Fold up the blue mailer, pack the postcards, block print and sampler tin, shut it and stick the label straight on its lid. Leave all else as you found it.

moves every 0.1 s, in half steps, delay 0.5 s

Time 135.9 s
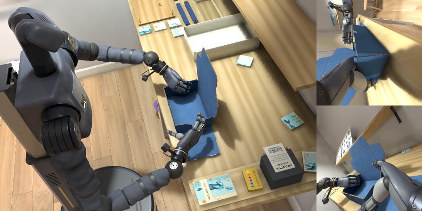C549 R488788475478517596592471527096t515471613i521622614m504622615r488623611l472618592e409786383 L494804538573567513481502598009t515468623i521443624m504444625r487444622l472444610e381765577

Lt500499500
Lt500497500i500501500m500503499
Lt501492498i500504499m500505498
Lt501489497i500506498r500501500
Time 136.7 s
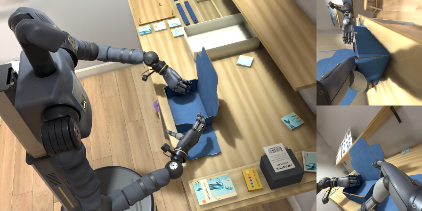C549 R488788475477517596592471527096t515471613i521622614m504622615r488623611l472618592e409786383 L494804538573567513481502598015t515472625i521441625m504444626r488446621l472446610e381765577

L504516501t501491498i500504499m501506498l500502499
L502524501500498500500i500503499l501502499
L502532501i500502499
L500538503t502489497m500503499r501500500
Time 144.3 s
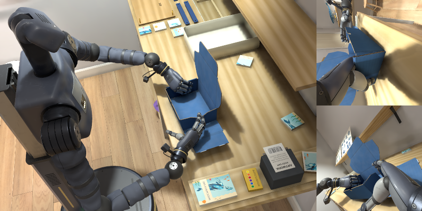C549 R488788475478517596592471527096t515471613i521622614m504622615r488623611l472618592e409786383 L495806538572568515478502598003t517465623i521446624m502448625r488449621l473447608e382765577

Lt500501500i500499500m500499500r500499500l500499500
L497504500500500497500t500502500i500498500m499498500r500497500l500497500
Lt500502500i500496500m499496500r500496500l500496500
Lr500496500l500496500
Lt499501499
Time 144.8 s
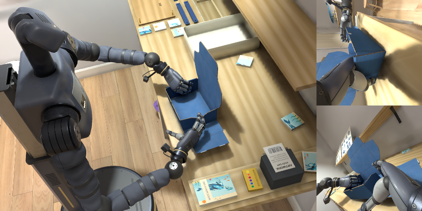C549 R488788475477517596592471527096t515471613i521622614m504622615r488623611l472618592e409786383 L495806538572568515478501598003t517465623i521446624m502448625r488449621l473447608e382765577

hold
L499508502
L499516502
L497524500t499499501i500498501m502501500r500498500l500498501
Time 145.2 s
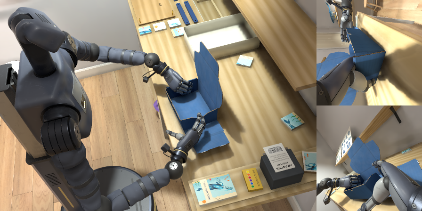C549 R488788474477517596592471527096t515471613i521622614m504622615r488623611l472618592e409786383 L495806538572568515478502598010t517469624i521443624m502445625r487447621l473444608e382765577

L497532500501502498500t500492499i499501500m503502499r500501500l500502501
L499540502t501485496i499506498m502504498
L499542502t501484496
L499548502t501489497i500504499m500503499
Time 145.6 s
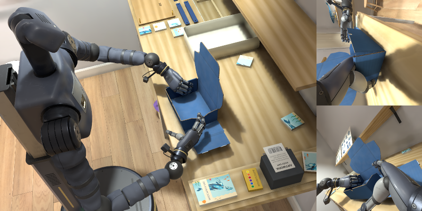C549 R488788474478517596592471527096t515471613i521622614m504622615r488623611l472618592e409786383 L495806538572568515478502598013t516470623i521440624m502443625r487444621l473442608e382765577

L500548500t501491498i500503499m500502500
R506504505 L499546502t501493499i500502500
L499534502t501496499i501501500m500501500
L499520502t501497499i501500500
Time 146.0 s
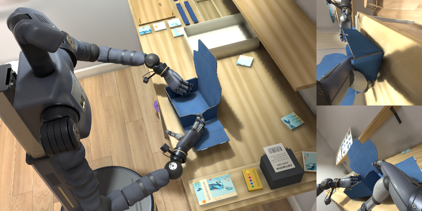C549 R488788474478517596592471527096t515471613i521622614m504622615r488623611l472618592e409786383 L495807538572568515478502597012t515469624i521440625m504444624r487445621l473443609e382766576

L500506500t501498500i501499500m500501500
L500496500t500499500
L500496500m501500500
Lt500499499
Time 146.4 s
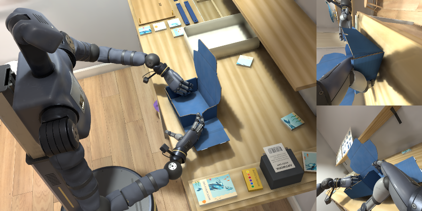C549 R487788474477516596592470527096t515471613i521622614m504622615r488623611l472618592e409786383 L495808538571569515477502597012t514469624i520440625m504444625r487445621l473444609e383766576

hold
L500500500
Lt499496499
Lt499491498i500503499m500503499
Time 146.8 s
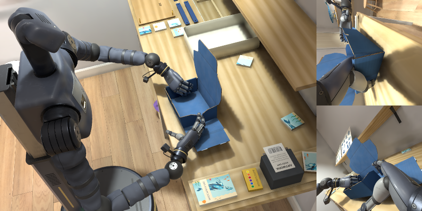C549 R488788475478517596592471527096t515471613i521622614m504622615r488623611l472618592e409786383 L495807538571569515478501598014t515470624i521438625m504443626r487445621l473444609e382765577

R498494499498496499500t500506504i500490507m500492506r500491506l500492507 L500500500t499488497i500505499m500504498
R497482498495494494500t500512507i500486509m500489508r500487508l500488509 L500496500
R498472496491492489500i500485509m500488508r500487508l500489508 L500492500t500492498i500504499m500504498r500501500
R499464494489488485500i500485505m500488505r500488505l500491506 L500490500t500496500i500502500r500502500l500501500
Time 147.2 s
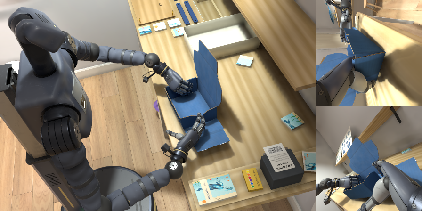C549 R488788475478517596592471527096t515471613i521622614m504622615r488623611l472618592e409786383 L495807538572568515478502598016t516471624i521438625m505443626r487445621l473444609e382765577

R504466495486486482500t500504503i500487503m500488503r500488502l501492505 L500490500t501499500i500499500m500502499r500501500
R510476500486484482500t500505502m500489501r500489501l501493504 L501492498t502499500i500498501m500501500
R518486503484484481500t500510503i500489500m500487500r500487500l501493503 L501494498i500498501
R524490505481482479500t500514503i500488500m500488500r500487500l500490504 L500496500t501499500
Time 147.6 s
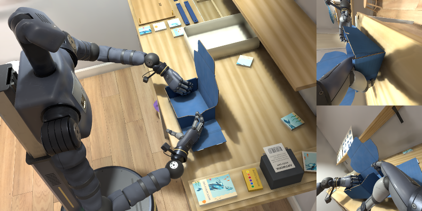C549 R488786474476519595591470529096t515477617i521614620m504616620r488615617l472610598e410785381 L495806538572568515478502598009t515466623i521441624m505444625r487445621l473444609e382765577

R525490506480480476500t500514502i500488500m500488500r500488500l500492503 Li500499500m500501500
R524490505480480476500t501511501i500495500m500494500r500495500l500490502 Lt500499500
R524488505480482476500i500496500m500495500r500495500 Li500499500
R524488505482482477500t500505499m500496500
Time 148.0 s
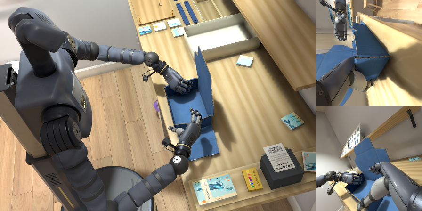C549 R488780474469531590583462541096t515485622i521597625m504600625r488600621l472599605e418781376 L495804538573567515479502598010t514468624i521442624m504445625r487445622l473444609e382765577

R524490505482480477500t500509499
R523490506480480476500t500508500i500494500m500497500
R523488506480480476500t500501500i501500500m500499500 Lt501498499
R523488506480480476500t500505500i500498500m500498500
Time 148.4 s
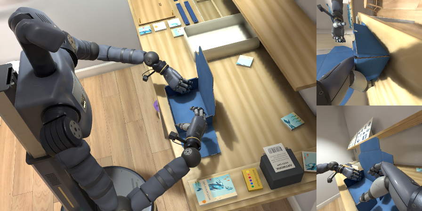C549 R493779474464549579568456558068t515502626i521584625m504586625r488585621l473588609e431776377 L495804538573567515479502598013t515470625i521440625m504444626r487445622l473445609e382764578

R521490508480482476500t500501500i500503500m500501500
R520492510480482476500m500501500 Lt500498500m500501500
R514492515480480476500m500501500
R509494519480480476500
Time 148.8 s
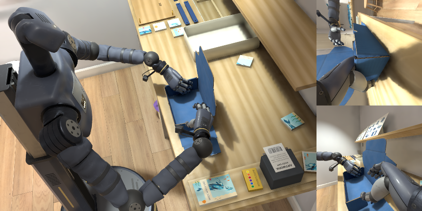C549 R499777475464566565551455574056t515510624i521580625m504582625r488582621l473584609e443770379 L495804538573567515479502598013t515470625i521440625m504444626r487445622l473445609e382764578

R505496523480482476500
R501498530482482477500
R497498532482480477500
R497498532481480474500
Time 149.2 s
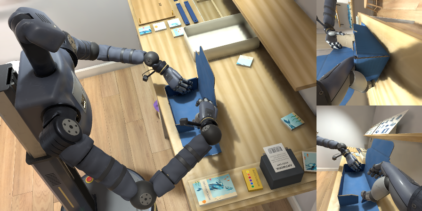C549 R504776476469581549531460586054t515512625i521581625m504582625r488582621l473584609e453763383 L495804538573567515479502598014t515471624i521440625m504444626r487445622l473445609e382764578

R497498532481482474500
R497498532480482476500
R497500532480480476500
R495500531480480476500
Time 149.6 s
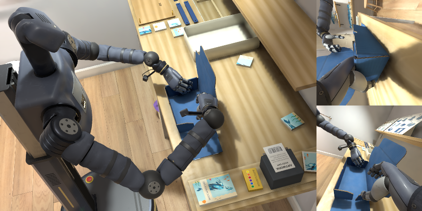C549 R505775481478592533511469594055t515512625i521582625m504582625r488582621l473584609e460757389 L495804538573567515479502598015t515472625i521440625m504443626r487445622l473445609e382764578

R495510538482484480500
R494530550487486483500
R494540550493490490500
R495538541
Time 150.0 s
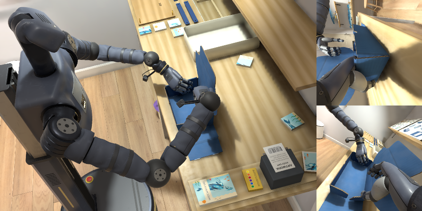C549 R505775487492598516492483598055t515512625i521582625m504582625r488582621l473584609e466752397 L495804538573567515479502598015t515472625i521440625m504443626r487445622l473445609e382764578

R497526525
R497512510
hold
hold
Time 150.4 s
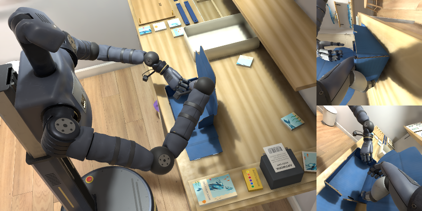C549 R505778495506600503478498597055t515512625i521582625m504582625r488582621l473584609e469748406 L495804538573567515479502598015t515472625i521440625m504443626r487445622l473445609e382764578

R496516499500502500500 L500502500
R493538500500506500500 L500506500
R490564500500508500500e485526489 L500506500
R486578502500508500500 L498506499
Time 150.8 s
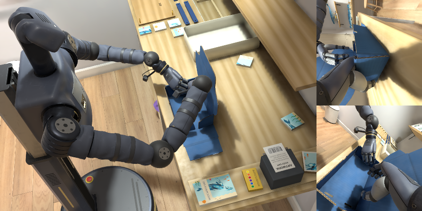C549 R504784501508600502476500597055t515512625i521582625m504582625r488582621l473584609e468749412 L495804538573567515479502598015t515472625i521440625m504443626r487445622l473445609e382764578

R484578501500508500500
R486566502501508498500
R493548500 L500500500
R498534499500502500500
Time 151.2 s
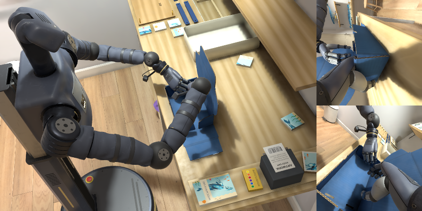C549 R503788501508600502478500598055t515512625i521582625m504582625r488582621l473584609e467751411 L495805538573567515479502598015t515471625i521440625m504443626r487445622l473445609e382765577

R500526500
R500522500
hold
hold
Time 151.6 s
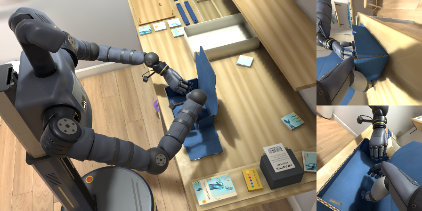C549 R500804502508600502484500599055t515512625i521582625m504582625r488582621l473584609e462758410 L495805538573567515479502598015t515471625i521440625m504443626r487445622l473445609e381765577

R501518498
Rt500502500
Ri500502500
hold
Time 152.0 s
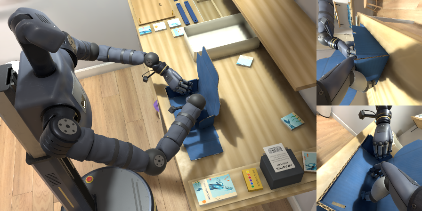C549 R500809502509600502485499599055t515511624i521581625m504582625r488582621l473584609e461760411 L495805538573567515479502598015t516472625i521440625m504443626r487445622l473445609e382765577

Ri501503501 L504502501
Rt500503500
hold
Rt499504500i500504500
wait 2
Rt499504500 L503502502500498500500t499493498i500501499m500503498
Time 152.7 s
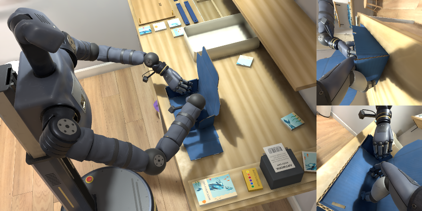C549 R500809502509600502485500599056t515510624i521581625m504582625r488582621l473584609e461760411 L495805538573567515479502598016t516472625i521440625m504443626r487445622l473445609e382765577

L505502504t499488497i500504499m500504498
Ri501504501 L505500504t500486496i500505499m500504498r500501500
L505500504500498500500m500504498
L505500504t500488497m500505498r500502499
Rt499504500 L506500502500498500500r501503499
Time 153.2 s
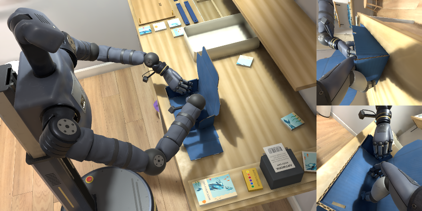C549 R500809502509600502485499599055t515511624i521581625m504582625r488582621l473584609e461760411 L495805538573567515479502598015t516472625i521440625m504443626r487445622l473445609e382765577

Ri500505500 Lt499490497i499502499
L504498501
Ri500505500 Li500501500
hold
